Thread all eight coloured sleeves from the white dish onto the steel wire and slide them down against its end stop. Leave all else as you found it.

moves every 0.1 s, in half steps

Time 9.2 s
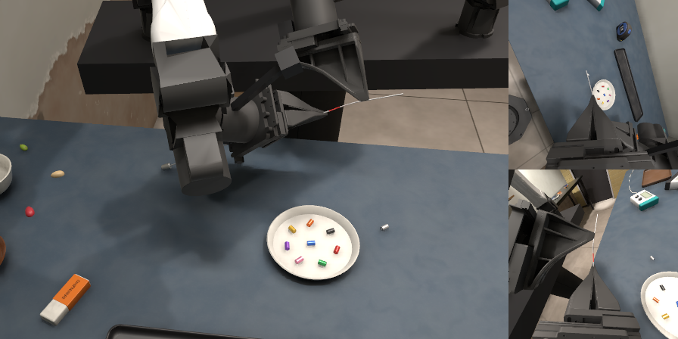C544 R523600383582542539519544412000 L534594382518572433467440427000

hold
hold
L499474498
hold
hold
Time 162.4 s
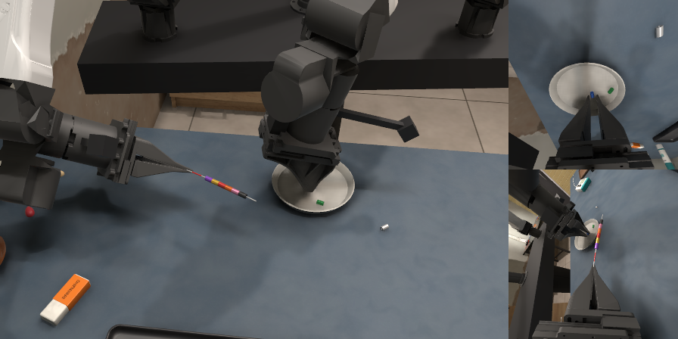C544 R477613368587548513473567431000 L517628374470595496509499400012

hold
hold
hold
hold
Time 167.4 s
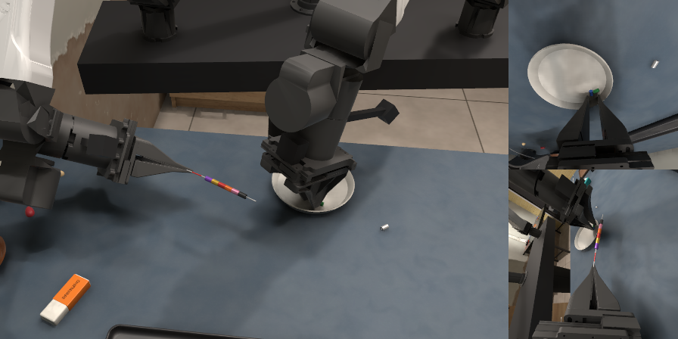C544 R477613368587548513473567431000 L518627366476595480563500422016

hold
hold
hold
hold
L498534504
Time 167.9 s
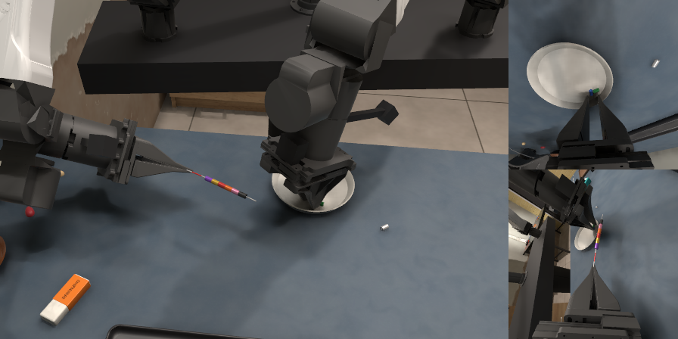C544 R477613368587548513473567431000 L518627366475595480563500422016

L499536506
L499538506
L499536506
hold
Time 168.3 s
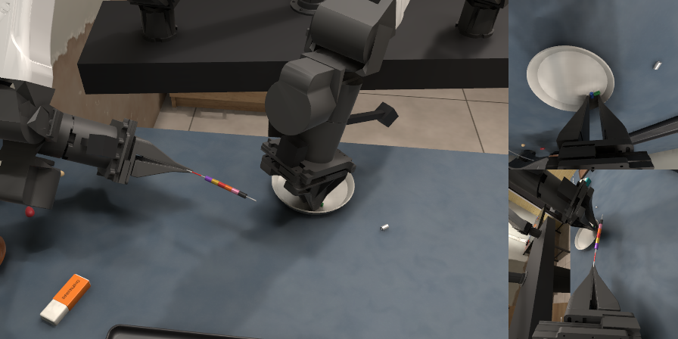C544 R477613368587548513473567431000 L518629366475595480563500422016

hold
hold
hold
L504520505503502500484
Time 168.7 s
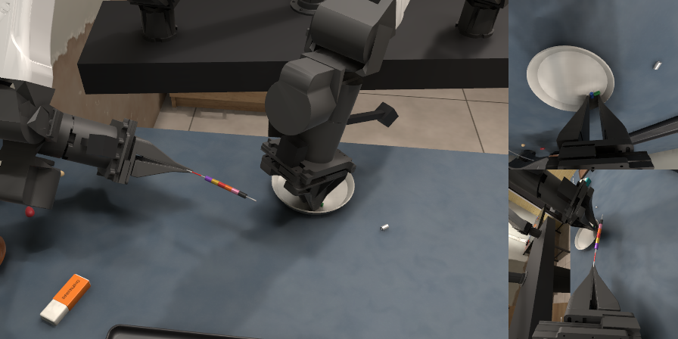C544 R477613368587548513473567431000 L518629366475595480563500422015

L508510504502502499500
L509508505
hold
hold
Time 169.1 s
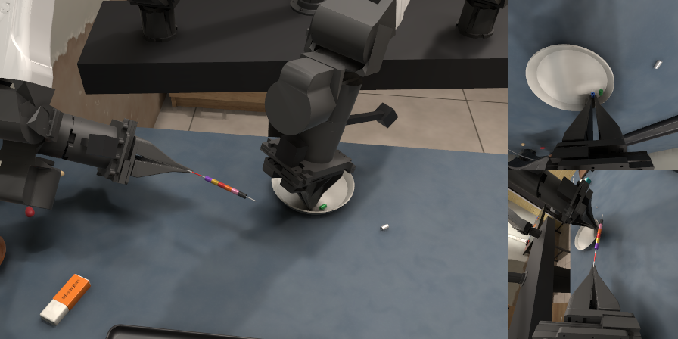C544 R477613368587548513473567431000 L518628366475595480563500422005

hold
hold
hold
hold
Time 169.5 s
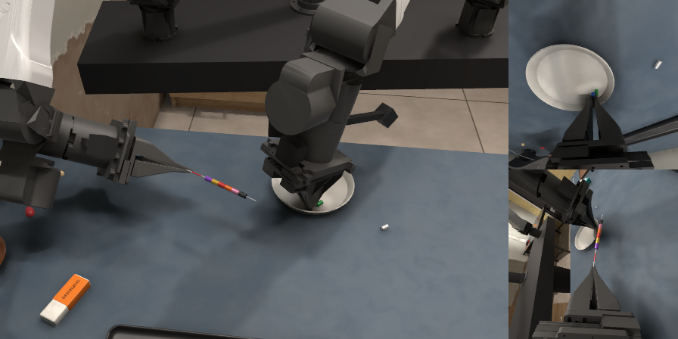C544 R477613368587548513473567431000 L518628366475595480563500422005

hold
hold
hold
hold
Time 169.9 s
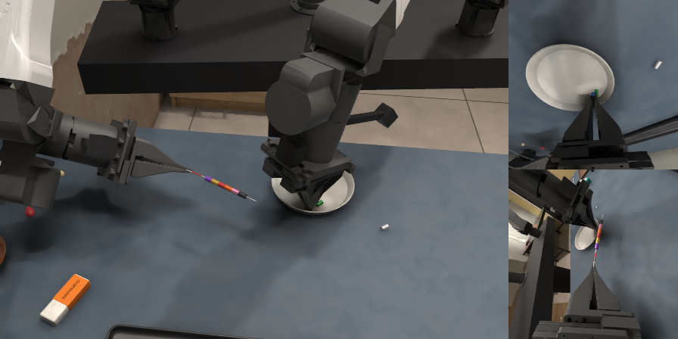C544 R477613368587548513473567431000 L518628366475595480563500422005

hold
hold
hold
hold
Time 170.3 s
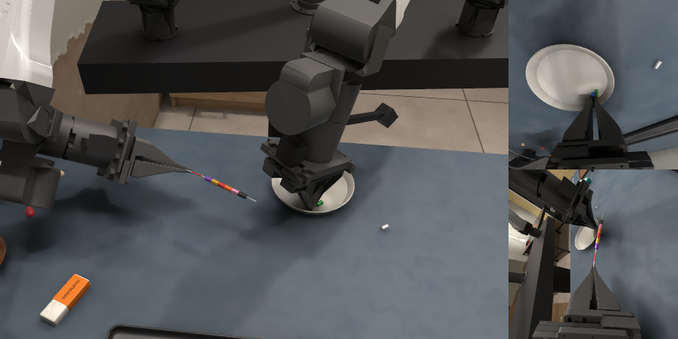C544 R477613368587548513473567431000 L518628366475595480563500422005

hold
hold
hold
hold
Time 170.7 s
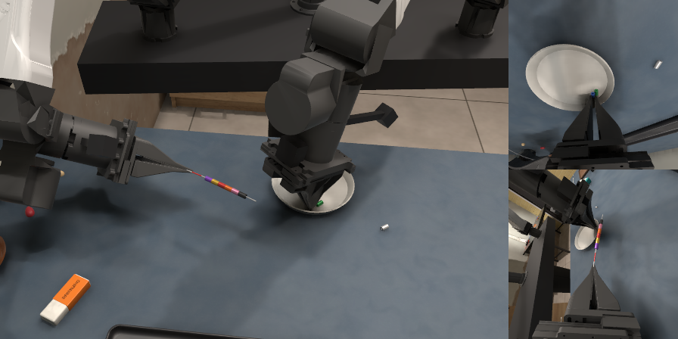C544 R477613368587548513473567431000 L518628366475595480563500422005

hold
hold
hold
hold
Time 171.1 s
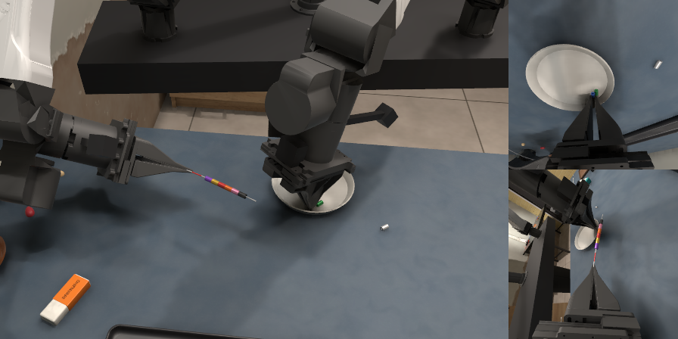C544 R477613368587548513473567431000 L518628366475595480563500422005

hold
hold
hold
hold
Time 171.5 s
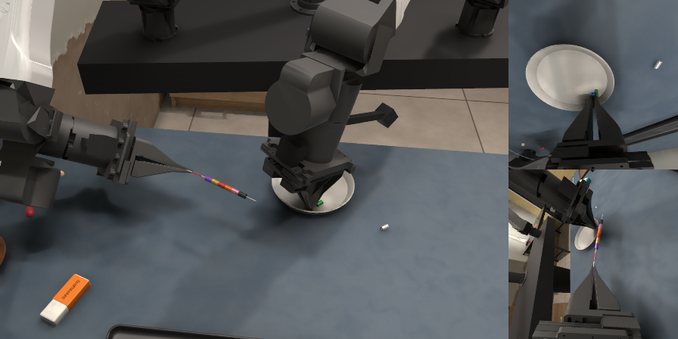C544 R477613368587548513473567431000 L518628366475595480563500422005

hold
hold
hold
hold
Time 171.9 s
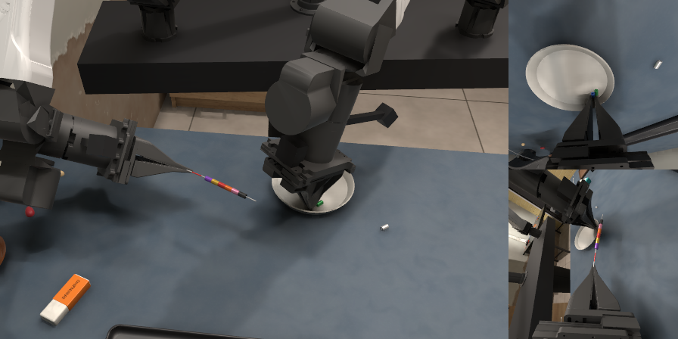C544 R477613368587548513473567431000 L518628366475595480563500422005

hold
hold
hold
hold
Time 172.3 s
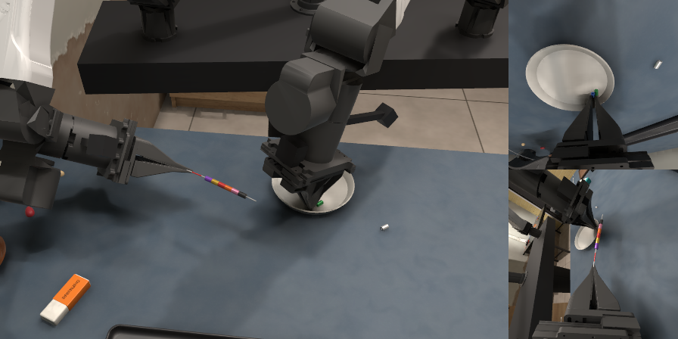C544 R477613368587548513473567431000 L518628366475595480563500422005

hold
hold
hold
hold
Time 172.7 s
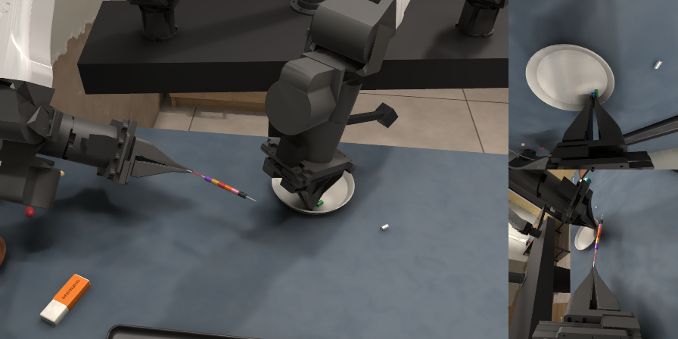C544 R477613368587548513473567431000 L518628366475595480563500422005

hold
hold
hold
hold
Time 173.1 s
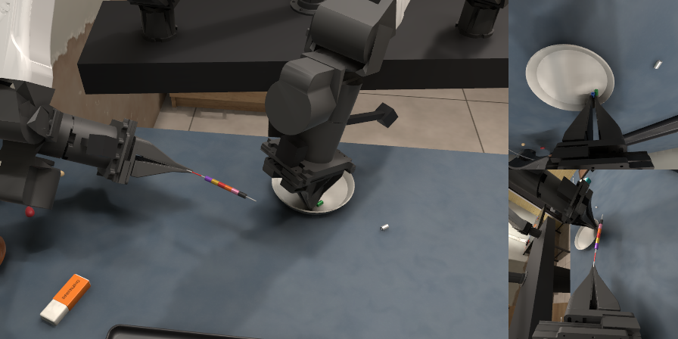C544 R477613368587548513473567431000 L518628366475595480563500422005

hold
L509488511
L508470514500502500500
L501454517497500502500
L495444522492498506500
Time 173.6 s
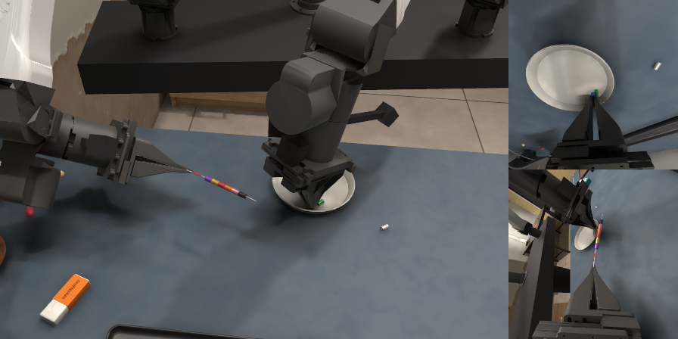C544 R477613368587548513473567431000 L518628367476595480563500422005

L490446523489496506500
L488452523
L483468514
L487482506
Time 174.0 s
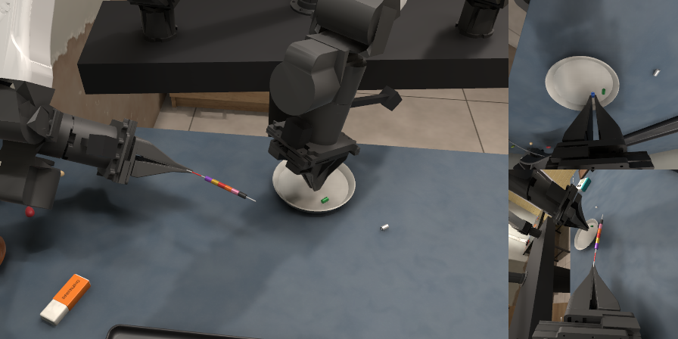C544 R477613368587548513473567431000 L519625372476595481563501422005

L491490495487494506500
L493488488
L492480483
hold
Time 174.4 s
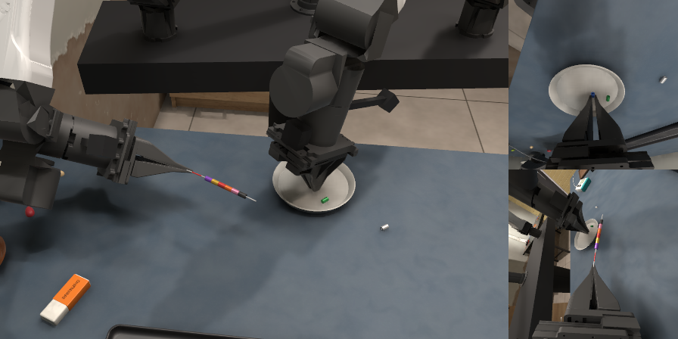C544 R477613368587548513473567431000 L520628374476595481563500423005

hold
hold
hold
hold
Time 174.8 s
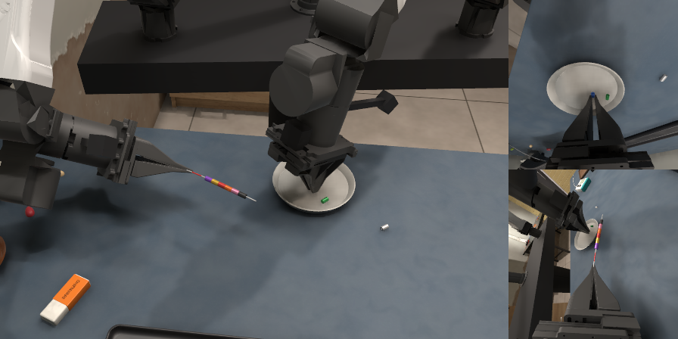C544 R477613368587548513473567431000 L519628373475595480563500423005

hold
hold
hold
L494482492495496504510
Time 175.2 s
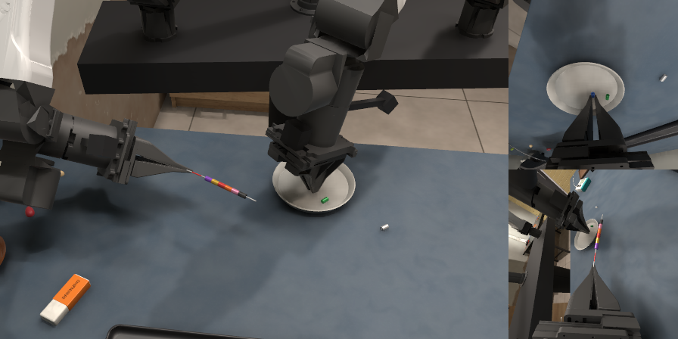C544 R477613368587548513473567431000 L519628373475595479563500423005

L498490497497496502508
L498492497500496503500
hold
hold
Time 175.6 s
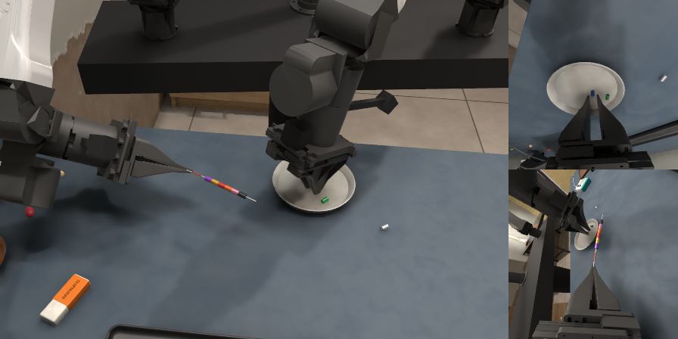C544 R477613368587548513473567431000 L519628373475595480564500423013

hold
hold
L497488500497504502500
L498484501495510504500
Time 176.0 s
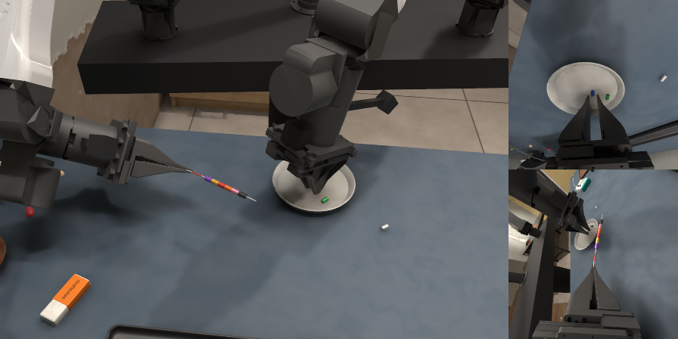C544 R477613368587548513473567431000 L519628373475595480564500423013

L497478500494514505500
L494470499492518506500
L493470501
L491470502493516508500
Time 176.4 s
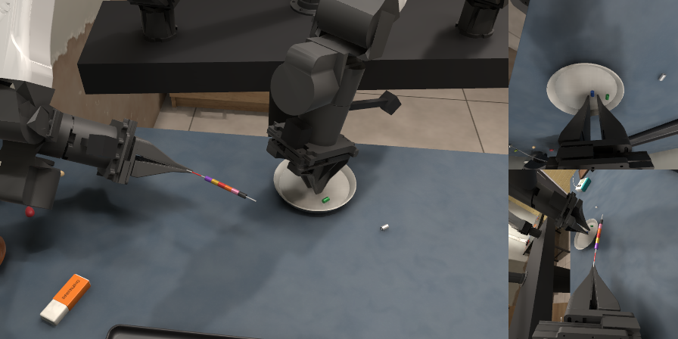C544 R477613368587548513473567431000 L520628373475595480560499420013

hold
hold
hold
L486470496
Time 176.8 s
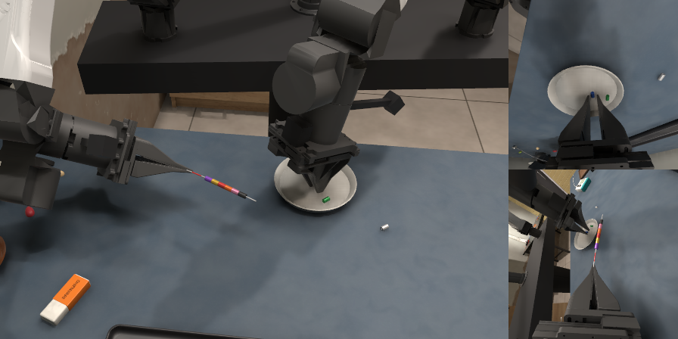C544 R477613368587548513473567431000 L520628374475595481558499419013

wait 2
L493480498497504505487
L500488497497502502500
L500490497498502501500
hold
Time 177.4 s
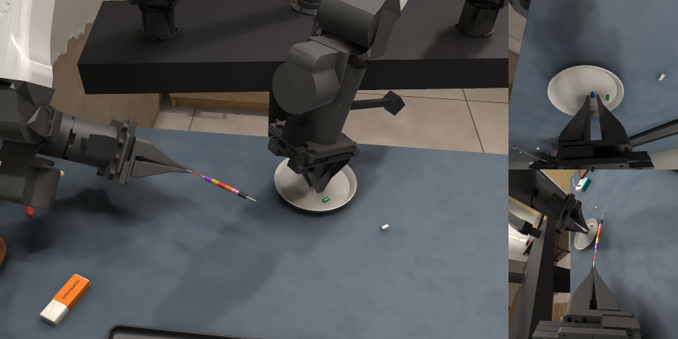C544 R477613368587548513473567431000 L520628374475595481558499418013

hold
hold
hold
hold
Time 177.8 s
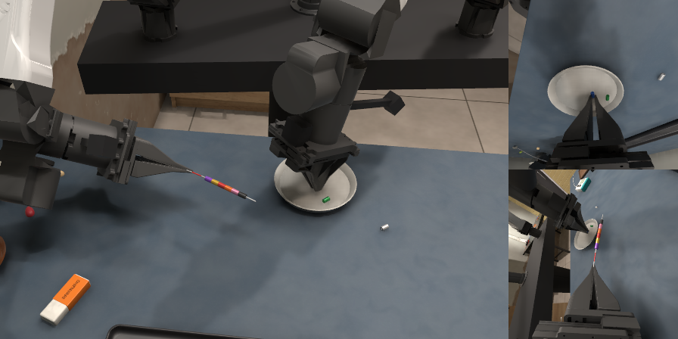C544 R477613368587548513473567431000 L520628374475595481558499419005

hold
hold
hold
hold
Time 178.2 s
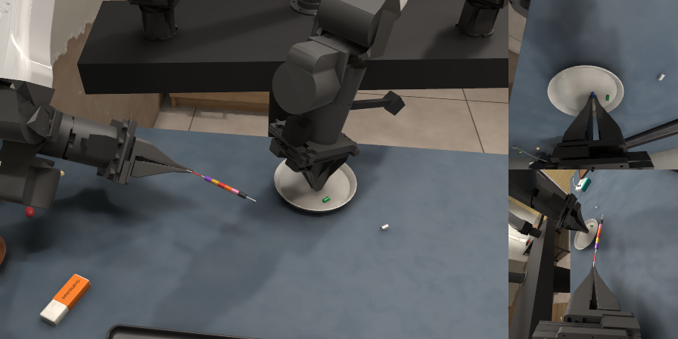C544 R477613368587548513473567431000 L520628374475595481558499419005

hold
hold
hold
hold
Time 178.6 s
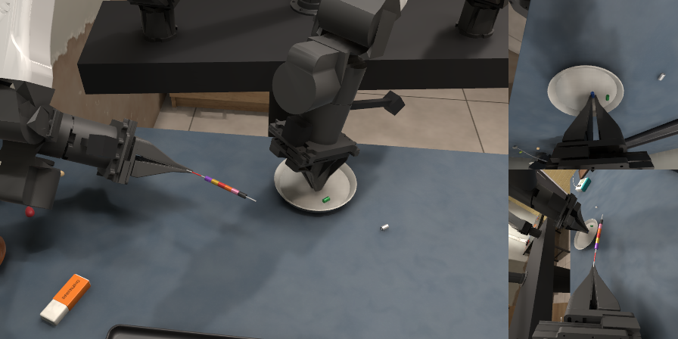C544 R477613368587548513473567431000 L520628374475595481558499419005

hold
hold
hold
hold
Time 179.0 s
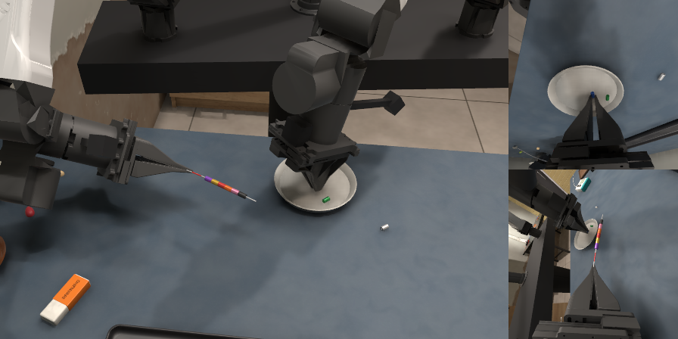C544 R477613368587548513473567431000 L520628374475595481558499419005

hold
hold
hold
hold
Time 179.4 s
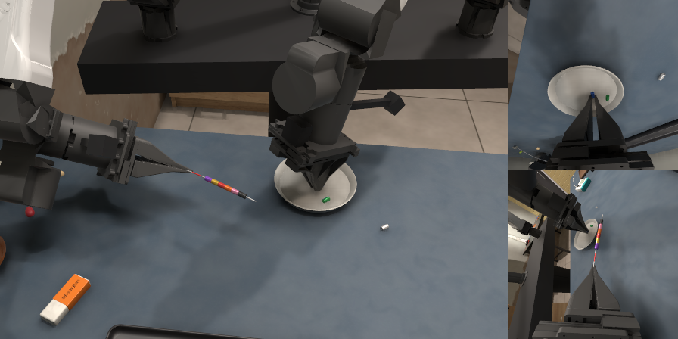C544 R477613368587548513473567431000 L520628374475595481558499419005

hold
hold
hold
hold
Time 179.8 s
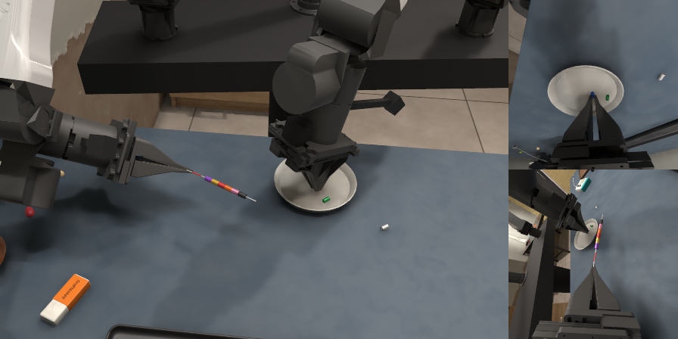C544 R477613368587548513473567431000 L520628374475595481558499419005

hold
hold
hold
hold
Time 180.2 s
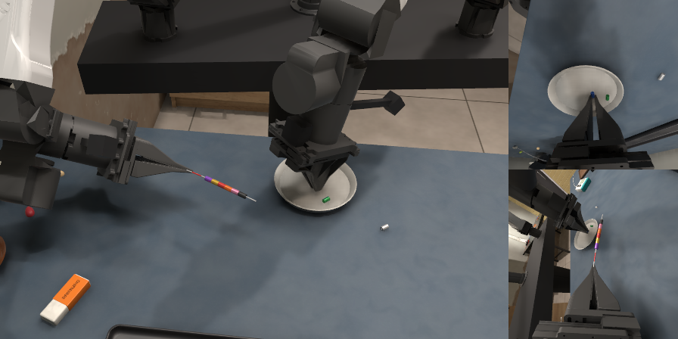C544 R477613368587548513473567431000 L520628374475595481558499419005

hold
hold
hold
hold
hold
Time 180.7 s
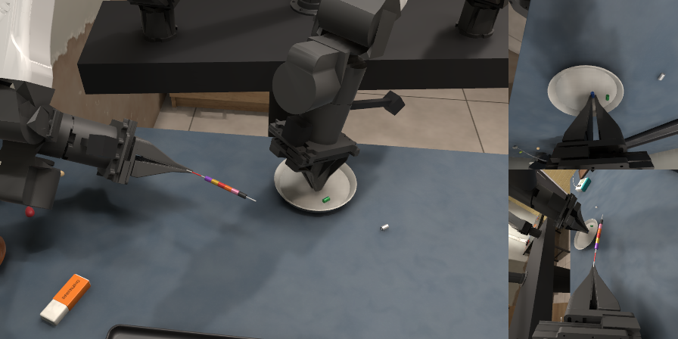C544 R477613368587548513473567431000 L520628374475595481558499419005

hold
hold
hold
hold
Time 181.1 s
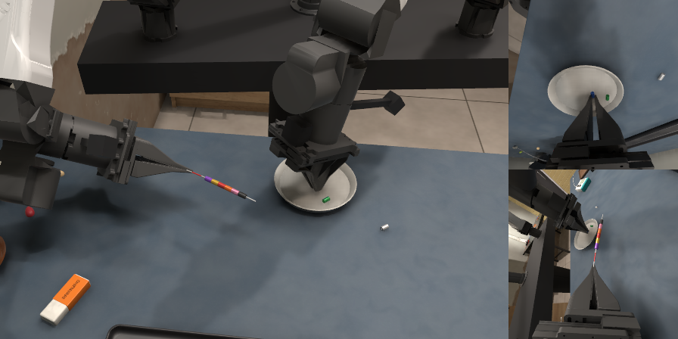C544 R477613368587548513473567431000 L520628374475595481558499418005

hold
hold
hold
hold
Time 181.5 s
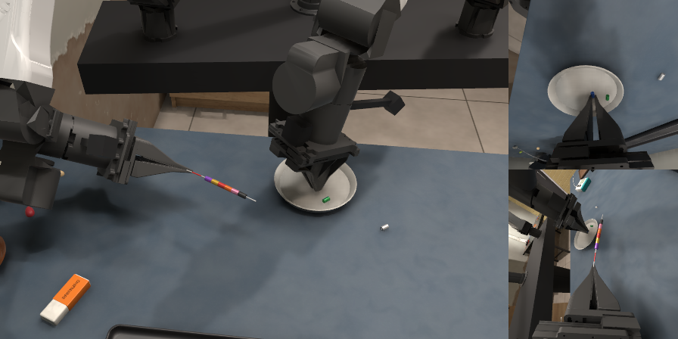C544 R477613368587548513473567431000 L520628374475595481558499418005

hold
L499490498
hold
L499476498
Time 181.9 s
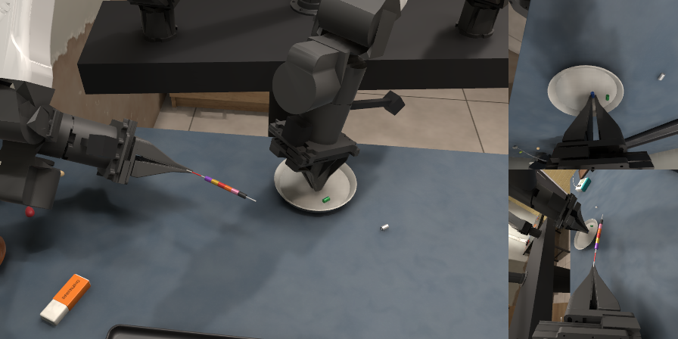C544 R477613368587548513473567431000 L521628374475595481558499419005

L498446497497504502500
L496420495494496505500
L497402490491480505500
L488398479486454511500
